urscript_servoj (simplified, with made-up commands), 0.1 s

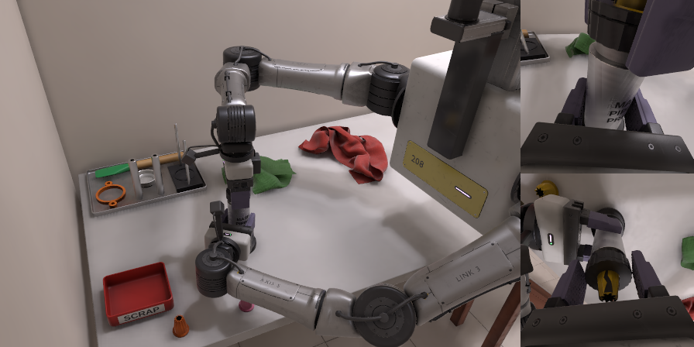R joints 90 51 -87 118 92 -93 -95, 454 -216 160, 0 0 -100, -30 -95 0, 61. L joints 56 -8 -64 52 -49 80 -90, 452 -218 79, -67 -74 -7, -74 67 0, 49. Torso joints 383. Base. Camera 756 454 742, -38 -72 -58, -88 47 1
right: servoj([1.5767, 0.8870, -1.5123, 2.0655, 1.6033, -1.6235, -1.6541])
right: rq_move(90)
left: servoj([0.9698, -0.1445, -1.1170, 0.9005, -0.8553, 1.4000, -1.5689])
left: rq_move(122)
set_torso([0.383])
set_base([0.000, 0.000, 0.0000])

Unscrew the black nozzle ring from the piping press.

right: servoj([1.5894, 0.8866, -1.5191, 2.0649, 1.6113, -1.6227, -1.1655])
left: servoj([0.9727, -0.1433, -1.1152, 0.9050, -0.8533, 1.3986, -1.5637])
left: rq_move(152)
set_torso([0.381])
